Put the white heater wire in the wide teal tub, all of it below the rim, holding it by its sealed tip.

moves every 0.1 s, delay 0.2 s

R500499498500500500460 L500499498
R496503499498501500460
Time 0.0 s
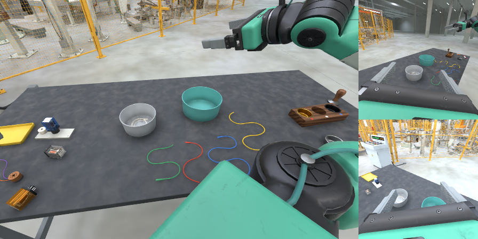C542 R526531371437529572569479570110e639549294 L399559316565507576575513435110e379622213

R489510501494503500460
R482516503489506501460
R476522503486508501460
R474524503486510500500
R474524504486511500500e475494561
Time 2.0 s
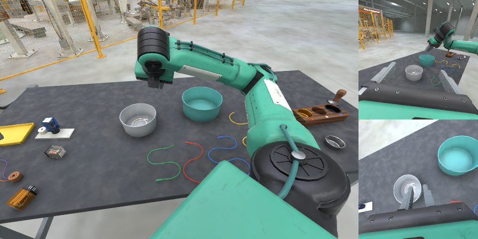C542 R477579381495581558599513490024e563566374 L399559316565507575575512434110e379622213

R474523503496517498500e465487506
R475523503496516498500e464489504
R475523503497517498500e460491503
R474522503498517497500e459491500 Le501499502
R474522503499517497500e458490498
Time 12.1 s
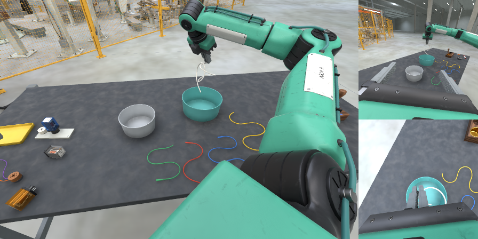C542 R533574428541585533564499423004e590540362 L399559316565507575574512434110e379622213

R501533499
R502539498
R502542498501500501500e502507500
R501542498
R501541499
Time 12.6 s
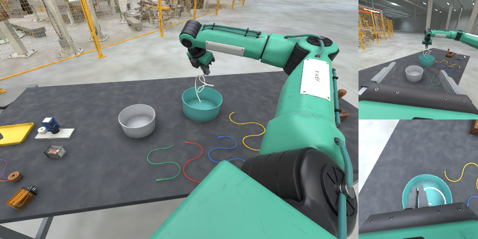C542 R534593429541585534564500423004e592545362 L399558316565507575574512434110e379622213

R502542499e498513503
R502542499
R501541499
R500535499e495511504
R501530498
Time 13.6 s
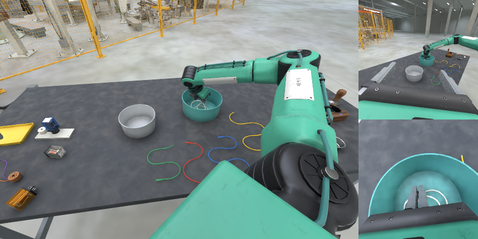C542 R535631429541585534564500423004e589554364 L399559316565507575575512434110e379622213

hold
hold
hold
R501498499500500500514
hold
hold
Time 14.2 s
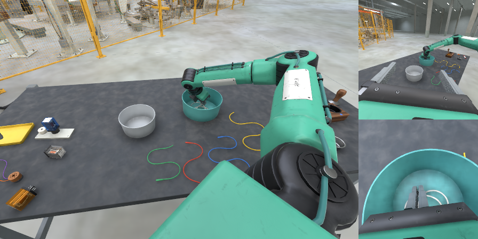C542 R534632429540585534564500423008e589555365 L399559316565507575575512434110e379622213

hold
R499491498
R498478497
R495464495500500500540
R493455492500500500540
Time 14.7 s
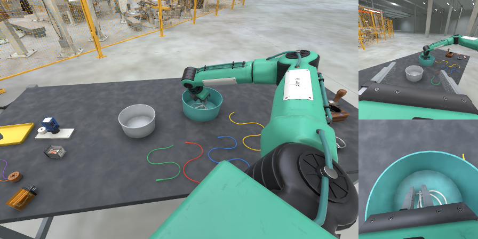C542 R534628428540585534564500423018e590554364 L399559316565507575574512434110e379622213

R489451489500500500540e500488499
R484451485500500500540
R479453482500500500540
R477456480500500499527
R478460480
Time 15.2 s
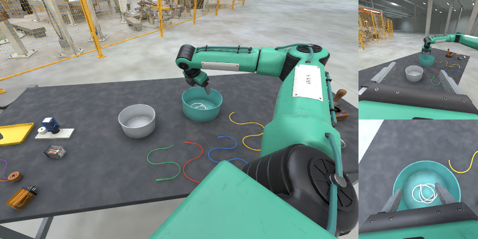C542 R527602422540585534564501424102e590549364 L399559316565507575574512434110e379622213

R482469483
R488479489
R495490495
hold
hold
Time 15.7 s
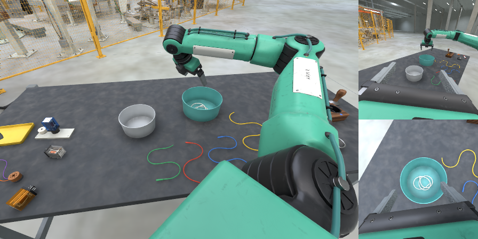C542 R518588415540585534564500424110e585544366 L399559316565507575574512434110e379622213

R500499498
R500499498
hold
hold
hold
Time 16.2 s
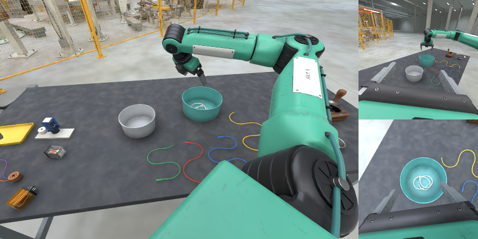C542 R518588415540585534564500424110e585544366 L399559316565507575575512434110e379622213

hold
hold
hold
hold
hold
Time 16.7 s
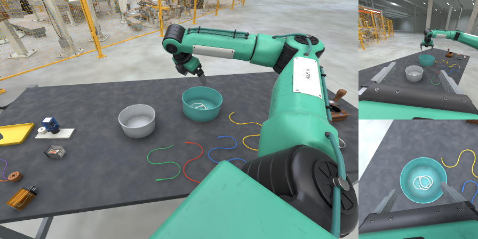C542 R518588415540585534564500424110e585544366 L399559316565507575575512434110e379622213

done
